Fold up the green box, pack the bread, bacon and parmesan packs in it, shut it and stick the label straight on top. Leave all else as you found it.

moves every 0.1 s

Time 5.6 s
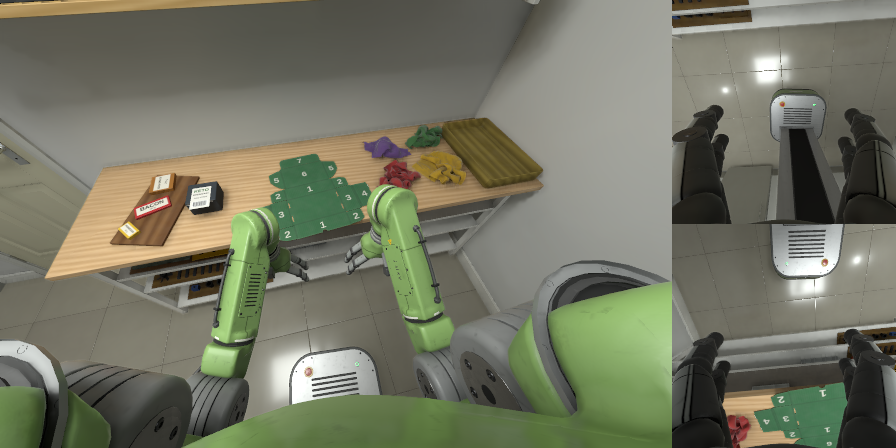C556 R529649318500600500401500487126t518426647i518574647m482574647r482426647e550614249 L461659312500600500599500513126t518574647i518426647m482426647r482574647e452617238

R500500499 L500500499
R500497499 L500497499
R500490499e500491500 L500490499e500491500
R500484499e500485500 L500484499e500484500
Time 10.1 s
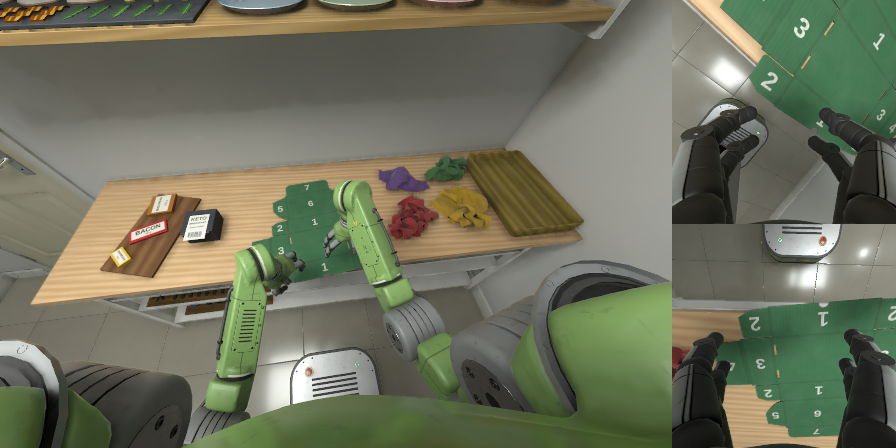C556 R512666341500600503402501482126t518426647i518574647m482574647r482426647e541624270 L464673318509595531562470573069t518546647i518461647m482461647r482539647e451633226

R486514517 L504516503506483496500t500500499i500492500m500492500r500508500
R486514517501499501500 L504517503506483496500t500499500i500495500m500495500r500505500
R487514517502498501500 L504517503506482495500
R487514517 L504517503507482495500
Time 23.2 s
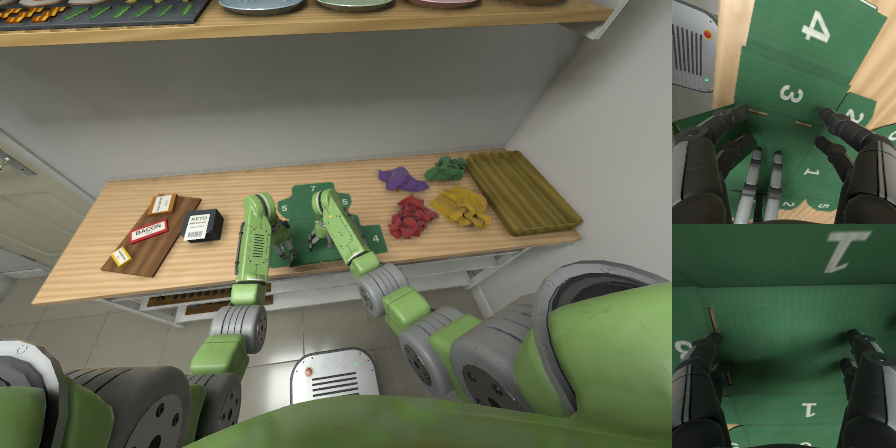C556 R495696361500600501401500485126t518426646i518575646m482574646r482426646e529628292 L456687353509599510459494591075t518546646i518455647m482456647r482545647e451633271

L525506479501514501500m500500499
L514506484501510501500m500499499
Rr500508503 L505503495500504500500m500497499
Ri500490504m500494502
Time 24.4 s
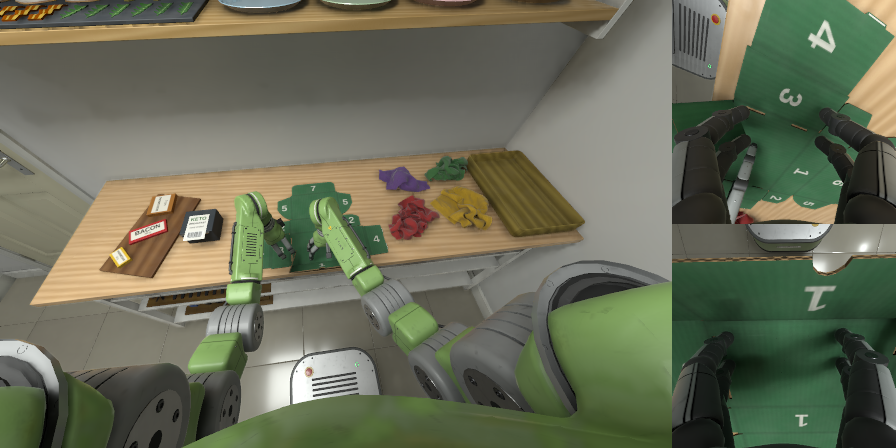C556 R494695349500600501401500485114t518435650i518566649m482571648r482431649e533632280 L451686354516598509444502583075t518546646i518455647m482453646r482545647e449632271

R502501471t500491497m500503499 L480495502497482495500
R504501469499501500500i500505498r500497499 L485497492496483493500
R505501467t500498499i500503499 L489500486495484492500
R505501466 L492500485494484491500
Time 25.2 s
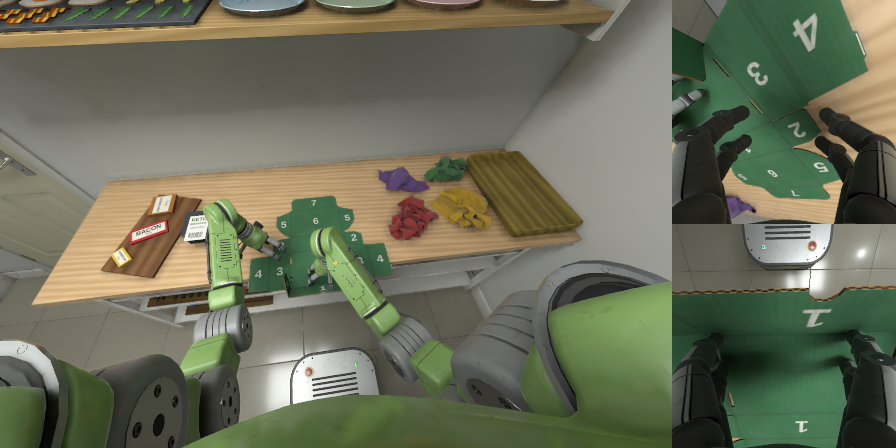C556 R497696324500600501401500486126t518426646i518575646m482573647r482426647e542637261 L443687347535593506416529546075t518546646i518455647m482454646r482545647e443634269

R505501497500501500500 L499503491496492494500
R504501523 L500501496
R503502535501500500500
R503504532 L500500501500500500500
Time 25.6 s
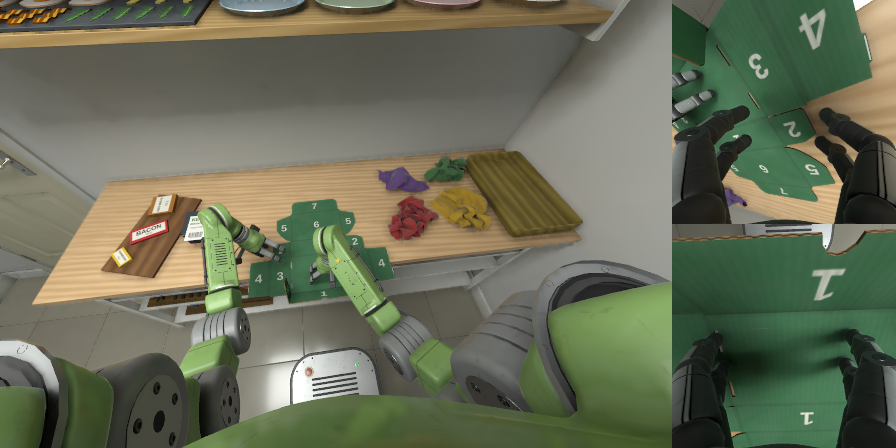C556 R498696329500600501401500487126t518426646i518574646m482573647r482426647e541637264 L443687345540591505415535539075t518546646i518455647m482454646r482545647e442635268

R502509519500500500500
R502513506499500500500 L501499498
R502513499
Ri500499501
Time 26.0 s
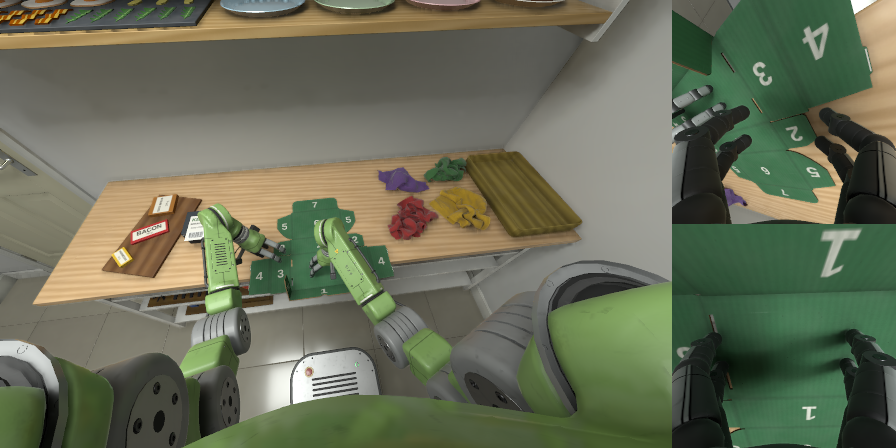C556 R498697335500600501401500487126t518425646i518574646m482575646r482424646e539637270 L443687345540591506415535539075t518546646i518455647m482454646r482545647e442635270

Rt500502501r500502501 L500501503
Rr500503501
R503513499500500500500
R503514498507500500500t500503502 L501505504
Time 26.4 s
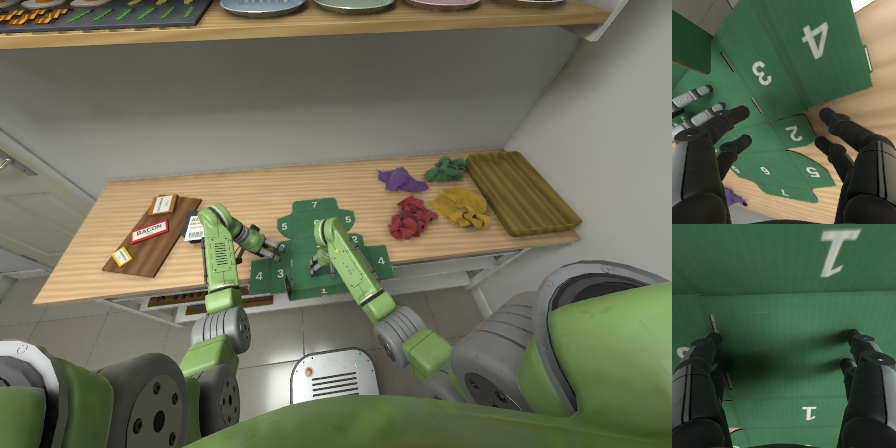C556 R498697335499600501401499487126t519425646i518574646m482574646r482424646e539637269 L443687345540591506415535539075t518546646i518455647m482454646r482545647e442635270

R503514497514500501500r500504501 L501509506
R503514497517500502500 L501511507
R503514498517500502500m500498501 L501510507
R502514499514500502500r500504502 L506508507
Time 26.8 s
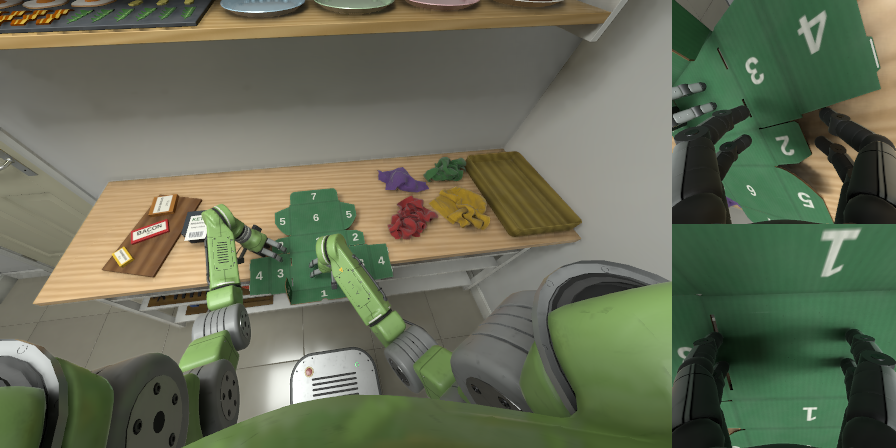C556 R498697335497598521401500487126t519426647i518575646m482575646r482425646e545640259 L443690348540591505415535539075t518546646i518455647m482454646r482545647e441635272

R502514500510500501500i500498501 L510505506
R502513501506499501500m500497501 L512500506
R502513502t500503501 L513495505500499500500
R502513503499500500500 L512488504499498500500
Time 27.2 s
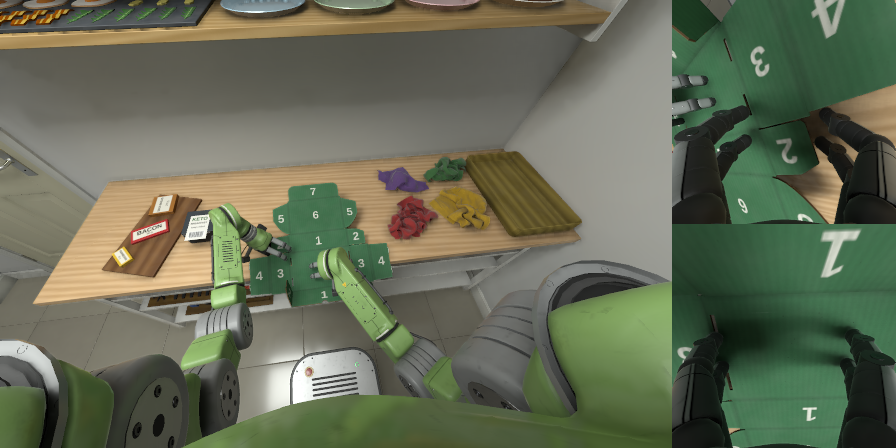C556 R498698335495594534401500487126t519425647i518575647m482575646r482425646e549641253 L447691349540591506415535539075t518546646i518455647m482454646r482545647e443635272

R502512503496500500500i500498501r500505502 L512481503498496500500
R502512504491500499500i500497501m500497502 L515478505496494501500
R502512504487500498500m500496502 L521479507495492501500
R502512504485500498500 L527485511495491501500r500498500
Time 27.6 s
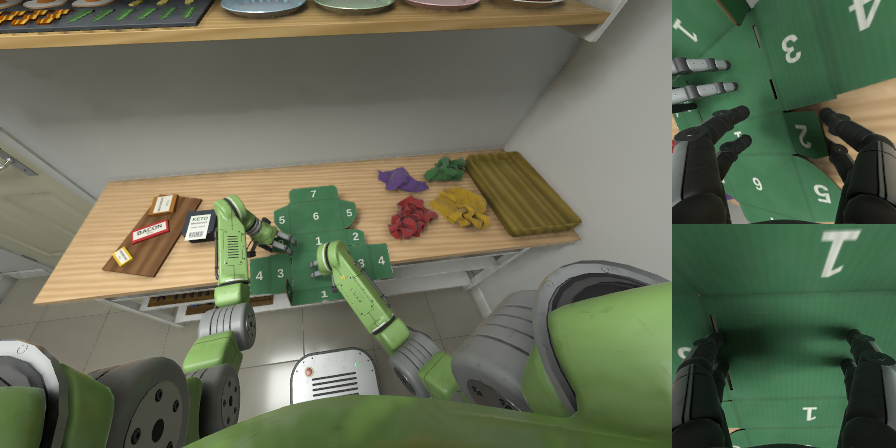C556 R498698335497597525401500487126t518426647i518575646m482575646r482425646e546641258 L454682350539592505411535530075t518546646i518455647m482454646r482547647e445634273

R501512504484500498500 L531494513496491501500
R502512503485500498500r500505503 L533502515496492501500r500497500
R502512503487500498500t499504501i500497501m500496502r500506503 L533508515497492501500
R502513502490500498500m500496502 L532512514497492501500r500496500
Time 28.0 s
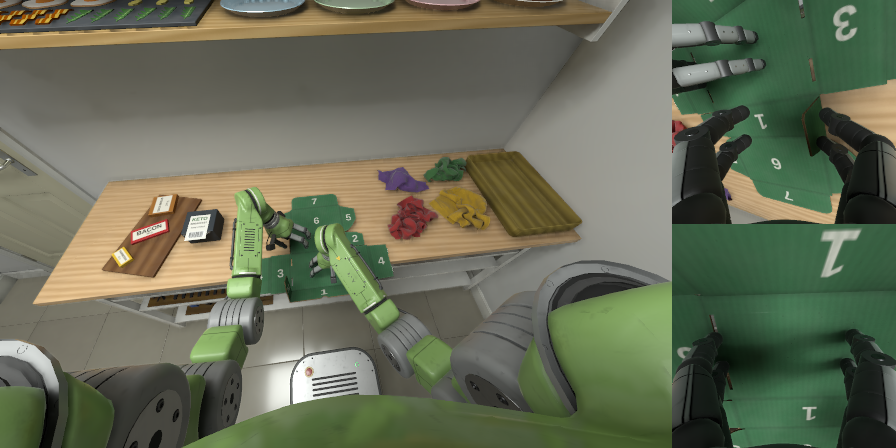C556 R498697335499600507401500487126t519425646i518575646m482575646r482425647e540638267 L467682355536593505408535517075t518546646i518455647m482454646r482547647e449633276

R502513501493500499500 L530516511497492501500
L527521509497492501500r500496500
Rt499505502i500496502m500495502 L523524507497493501500r500496500
L514517505
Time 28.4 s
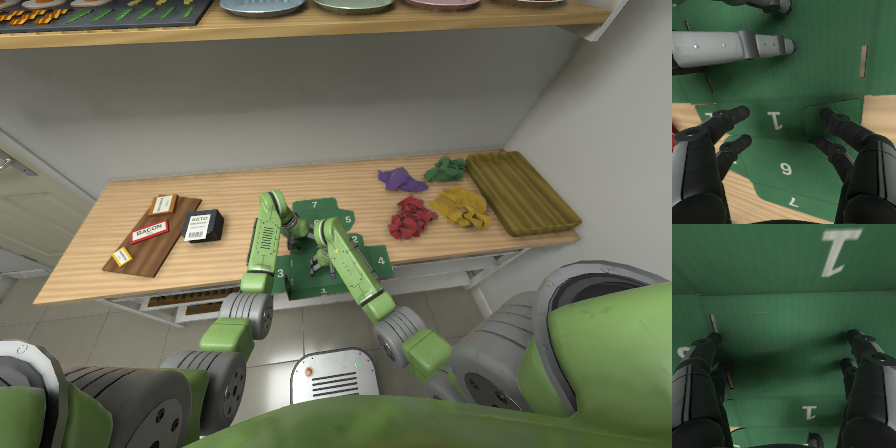C556 R498697335500600501401500487126t518425646i518575646m482575647r482425647e539637270 L478690359534594504406533505075t518546646i518455647m482454646r482545647e454633280

Rr500507502 L505507503500498500500
Rm500495501 Lr500501500
R502513499i500495502 Lr500502500
L497500500t500497500i500503500m500503500r500497500
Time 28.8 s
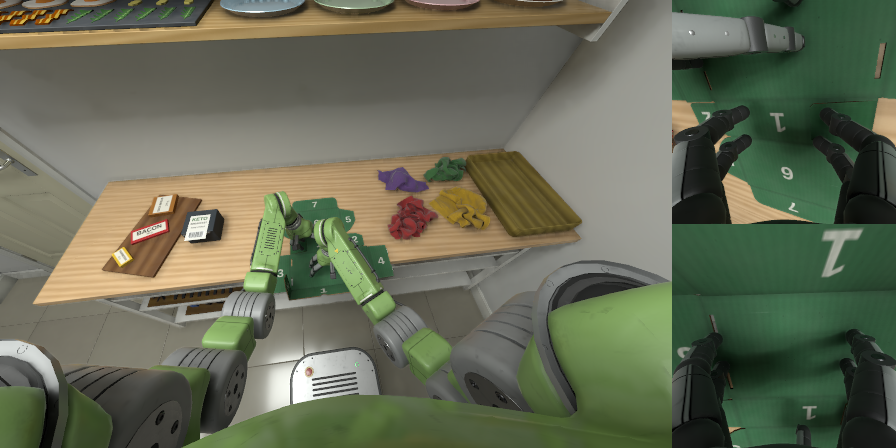C556 R498697335500600501401500487126t518425646i518575646m482574646r482426646e539637270 L479691359533594505406533503076t519546646i518455647m482454646r482544647e454633280

Rm500495502 L482491498501501498500t500491500i500508500m500509500r500491500
Rt500506502 L465481495502501498500t500488500i500512500m500512500r500489500
L455475494503500497500t500495500i500507500m500508500r500493500
Ri500494502 L454476492502499497500t500484497i500524495m500524496r500477495
